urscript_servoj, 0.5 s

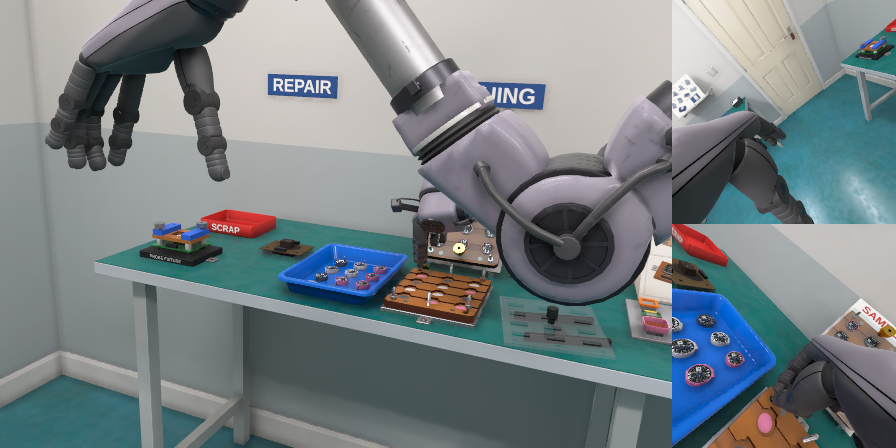R joints 22 13 53 -31 -60 78, 547 -504 50, 4 -10 -99, 36 -93 10, 0, tips 15 39 125, 21 52 126, 5 54 125, -11 40 65, -27 38 58. L joints 34 -2 107 -2 -103 -1, 579 258 347, 0 0 -100, -100 0 0, 96, tips 15 12 123, 26 -105 124, 5 -106 125, -16 -106 122, -40 -102 103. Torso joints 552. Base. Camera 254 633 421, 38 -89 -25, -91 -41 4
servoj([0.3905, 0.2256, 0.9186, -0.5422, -1.0478, 1.3642]) # right
rq_move(255) # right
set_thumb([0.015, 0.039, 0.125]) # right
set_index([0.021, 0.052, 0.126]) # right
set_middle([0.005, 0.054, 0.125]) # right
set_ring([-0.011, 0.040, 0.065]) # right
set_little([-0.027, 0.038, 0.058]) # right
servoj([0.5847, -0.0423, 1.8646, -0.0427, -1.8034, -0.0124]) # left
rq_move(0) # left
set_thumb([0.015, 0.012, 0.123]) # left
set_index([0.026, -0.105, 0.124]) # left
set_middle([0.005, -0.106, 0.125]) # left
set_ring([-0.016, -0.106, 0.122]) # left
set_little([-0.040, -0.102, 0.103]) # left
set_torso([0.552])
set_base([0.000, 0.000, 0.0000])

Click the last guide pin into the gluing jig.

servoj([0.3903, 0.2243, 0.9121, -0.5454, -1.0423, 1.3690]) # right
set_thumb([0.016, 0.041, 0.124]) # right
set_index([0.020, 0.051, 0.126]) # right
set_middle([0.005, 0.053, 0.125]) # right
set_ring([-0.011, 0.040, 0.064]) # right
set_little([-0.027, 0.038, 0.057]) # right
